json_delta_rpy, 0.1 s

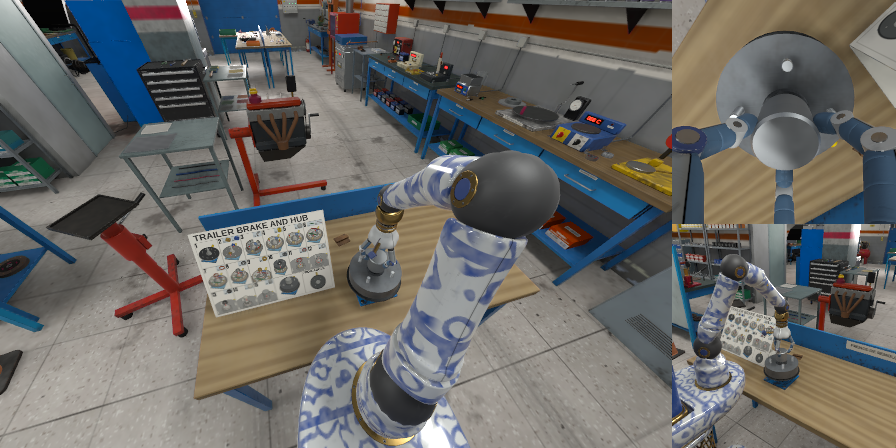R 411 -122 1001, 0 0 -100, 96 27 0, 56, tips 0 -35 146, 33 19 146, -30 18 146. Base. Head -15 46. Camera 18 130 1616, 67 -18 -72, -26 -97 0

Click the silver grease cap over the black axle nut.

{"arm": {"position": {"x": -0.1, "y": 0.0, "z": -2.2}, "grip": 0.29}}
